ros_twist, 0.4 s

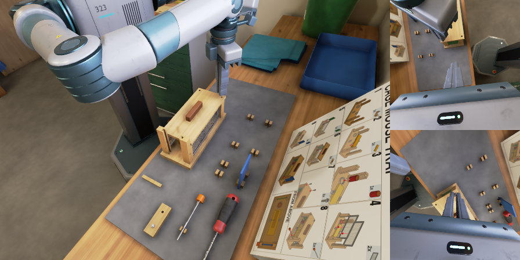R 520 115 939, 0 0 -100, 95 -32 0, 8. L 437 215 995, 12 -32 -94, -93 -36 0, 0. Base. Camera 904 -269 1362, -55 38 -75, 63 78 -7

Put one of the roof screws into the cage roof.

right_twist: {linear: {x: 0.002, y: 0.001, z: -0.018}, angular: {x: -0.02, y: 0.01, z: 0.00}}
right_gripper: {position: 0.000}
left_twist: {linear: {x: 0.000, y: 0.000, z: 0.000}, angular: {x: 0.00, y: 0.00, z: 0.00}}
left_gripper: {position: 0.000}
cmd_vel: {linear: {x: 0.000, y: 0.000}, angular: {z: 0.000}}
